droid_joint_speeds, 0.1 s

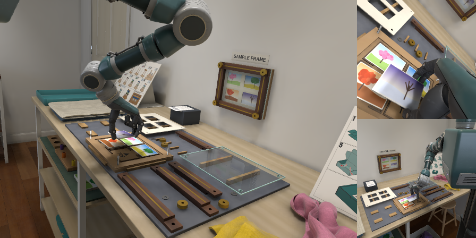R joints 27 75 -92 132 3 -89 136, 249 -316 881, -5 -3 -100, 57 -82 0, 58, tips 15 10 124, 24 84 126, 7 83 125, -10 43 56, -22 42 51. Torso joints 847. Base. Camera -589 -443 1188, 96 -5 -27, -3 -99 10

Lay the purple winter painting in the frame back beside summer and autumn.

[-0.40, 0.20, -0.22, -0.05, -0.50, 0.23, 0.38, 0.55, 0.000, 0.000, 0.000, 0.000, 0.000, 0.000, 0.000, 0.000, 0.000, 0.000, 0.000, 0.000, 0.000, 0.000, 0.000, 0.000, 0.000, 0.000, 0.00]
